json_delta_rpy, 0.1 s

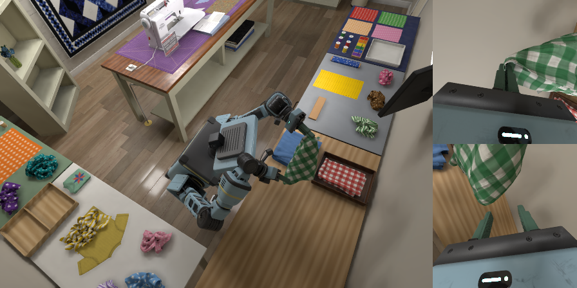R 521 -81 571, 69 31 -66, 72 -16 68, 54. L 562 102 702, 90 -41 -12, -13 0 -99, 3. Base. Camera 568 -606 1576, -33 46 -82, 87 49 -8

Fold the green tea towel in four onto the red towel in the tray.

{"right": {"position": {"x": -3.5, "y": -5.9, "z": 3.4}}, "left": {"grip": 0.03}}
